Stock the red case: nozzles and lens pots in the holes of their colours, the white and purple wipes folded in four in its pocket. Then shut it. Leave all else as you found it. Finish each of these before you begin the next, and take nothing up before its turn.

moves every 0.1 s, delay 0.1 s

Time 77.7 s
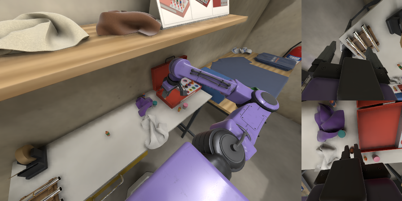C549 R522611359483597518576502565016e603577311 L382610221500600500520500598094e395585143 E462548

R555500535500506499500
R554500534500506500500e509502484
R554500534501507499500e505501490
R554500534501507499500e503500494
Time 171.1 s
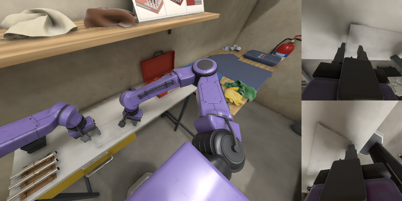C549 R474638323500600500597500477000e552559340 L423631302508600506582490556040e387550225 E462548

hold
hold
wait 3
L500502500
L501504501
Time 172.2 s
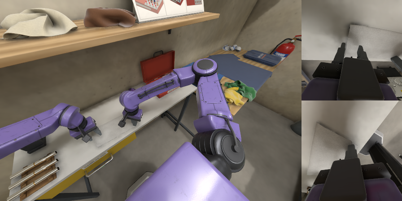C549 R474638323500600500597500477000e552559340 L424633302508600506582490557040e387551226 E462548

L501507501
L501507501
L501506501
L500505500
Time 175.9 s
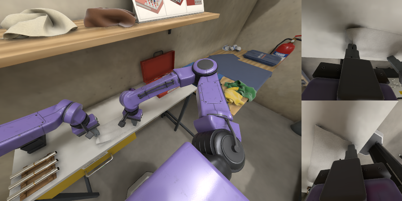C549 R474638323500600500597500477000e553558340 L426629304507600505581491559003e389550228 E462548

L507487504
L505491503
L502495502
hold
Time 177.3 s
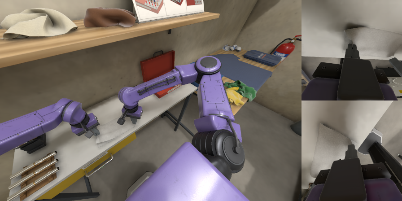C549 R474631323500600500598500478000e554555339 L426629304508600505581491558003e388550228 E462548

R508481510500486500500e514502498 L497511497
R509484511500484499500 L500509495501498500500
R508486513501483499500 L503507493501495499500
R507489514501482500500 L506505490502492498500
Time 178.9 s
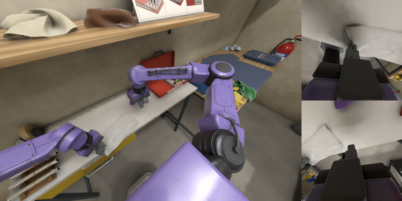C549 R483618342500600500582500558000e567560337 L437635289513597520553476581003e382553216 E462548

R504500512500485500500 L515500490502490498500
R503500509501489500500 L512499492502492498500
R502500507500492500500 L508499495501494499500
R500500504500495500500 L504500498
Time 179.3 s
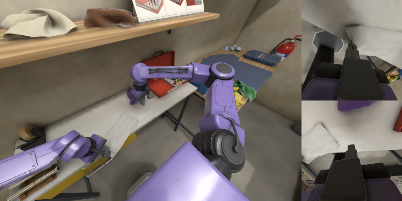C549 R484618347500600500569500572000e568561337 L443635286512596524542473587003e381553215 E462548

L502500499
R500500500
hold
hold
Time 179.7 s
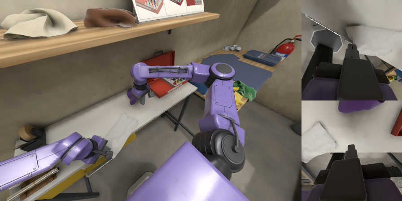C549 R484618348500600500566500575000e568561337 L444635285512596525539472588003e382553216 E462548

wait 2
L500501500
Re499498501 Le500496502
R500501500e499494501 Le500493504
Re499490502 Le500490506
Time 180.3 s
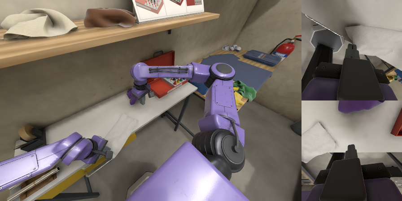C549 R485618348500600500566500575000e568561337 L444635285512596525539472588003e382553216 E462548

Re499487502 Le500490507
Re499486502 Le500489507
Re499485501 Le500489507
R500500499e499486501 Le500490507
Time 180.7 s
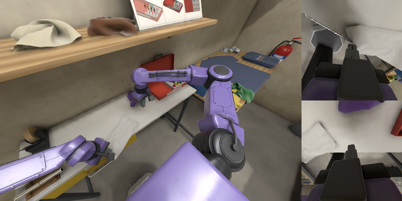C549 R485625348500600500566500575000e568564338 L444642285512596525540472588003e382556218 E462548

R500499499e499488501 Le500491506
Re499491501 L500499499
R500499500
L500499500
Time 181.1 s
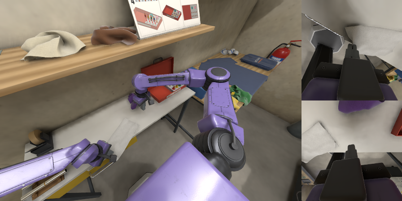C549 R485632347500600500566500575000e567566338 L444649285512596525540472588003e382560220 E462548

hold
hold
hold
L499500497500500500515
L497500493501500500536
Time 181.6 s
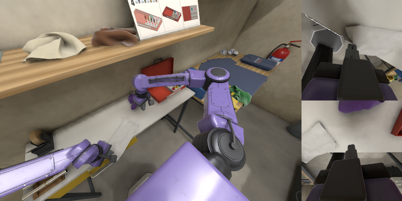C549 R485633348500600500566500575000e567567338 L444650285512596525539472588003e382560220 E462548

L495499490504500499500
L494498488508501497517
L494498487512502495500
L495499488515503493505
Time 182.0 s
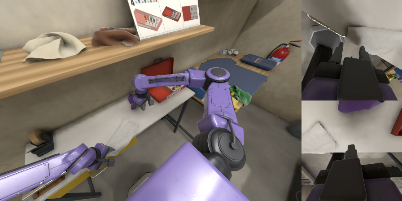C549 R485633347500600500566500575000e567567338 L442649282513595529539468586052e380560215 E462548

L496501488516503492500
L497503489517503491500
L498505490517502491500
L499507490516502491504
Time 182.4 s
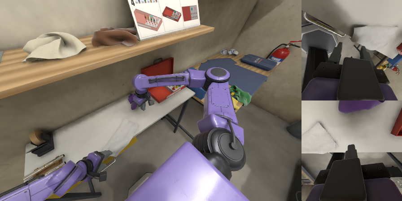C549 R485632348500600500566500575000e568567338 L441649278523586546539449577057e375566199 E462548

L499507490515502492500
L499507491514503493500
L499505493511502494500
L499504495508501496500
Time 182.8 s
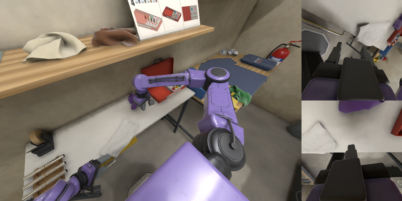C549 R485632348500600500566500575000e568567338 L440652275532573560535431564061e375575183 E462548

hold
L500501499502500499500
hold
hold
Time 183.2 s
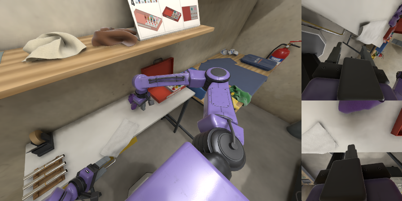C549 R485632348500600500566500575000e567567338 L440653274535567565533426559061e376578177 E462548

hold
hold
hold
hold
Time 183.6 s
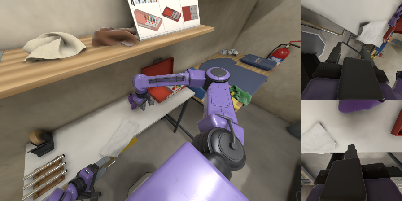C549 R485632348500600500566500575000e567567338 L440653274536567565533426558061e376578177 E462548

hold
hold
R497501498500499500514 L501497500497499502503
R493502495500498500522 L503494501493498503494
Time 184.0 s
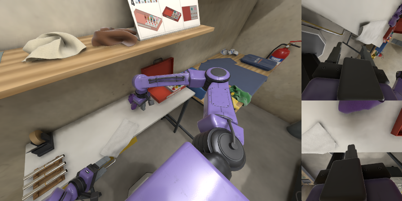C549 R485632348500600500566500575000e567567338 L440653274536567565533426558061e376578177 E462548

R488504491500497500500 L505489502488497506500
R484505489500496500515 L506488502484495507496
R482506488499495500500 L507487502482495509500
R482505488499495501503 L509488501482494509500e501476549
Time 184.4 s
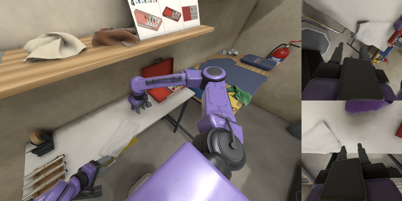C549 R480634344500600500563500578037e564566339 L442649274528578556534438570052e375573185 E462548

R484505489499496501500 L511488502485491507500e503480546
R486504490500496501500 L513490503488486504497
R488504491499496501500 L514493505492482502500
R488503491 L515496507494481501500
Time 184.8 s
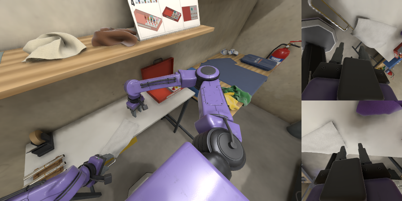C549 R474636340499600499558501581040e558566341 L446646275516589543528454584049e376566201 E462548

R488503492499497500500 L515497507495480501500
R488503492500497500500 L516498507495480501497
R489504492500496501500 L517498507495480501507
R490504492500497501500e492506502 L517499507495480501500
